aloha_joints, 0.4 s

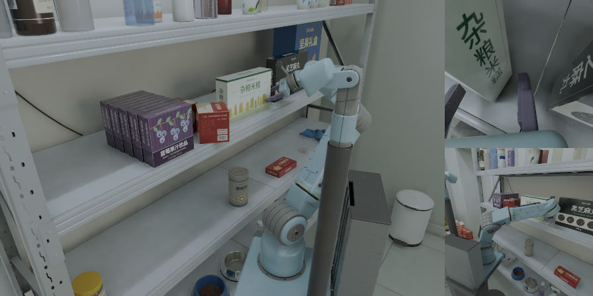R joints -45 -42 -93 75 -143 -80 -57, 213 -494 487, 90 3 -44, 13 -97 20, 72. Torso joints 589. Base. Camera -17 860 869, 28 -86 -43, -95 -31 -2
[-0.779, -0.733, -1.623, 1.317, -2.502, -1.391, -0.995, 1.00, 0.589, 0.000, 0.000, 0.000]

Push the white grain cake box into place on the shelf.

[-0.769, -0.626, -1.710, 1.349, -2.482, -1.284, -1.070, 1.00, 0.589, 0.000, 0.000, 0.000]
